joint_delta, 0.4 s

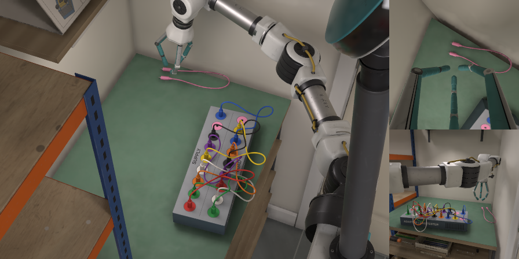R joints 98 60 -78 45 -96 87 -16, 690 -587 106, 21 0 -98, -98 -1 -21, 25, tips 0 -19 200, 17 9 200, -16 9 200. Torso joints 247. Base. Camera 99 602 1486, 24 -56 -79, -92 -39 -1

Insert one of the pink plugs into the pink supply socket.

R448452507385515427429501t500500500i500500500m500500500 B500500500
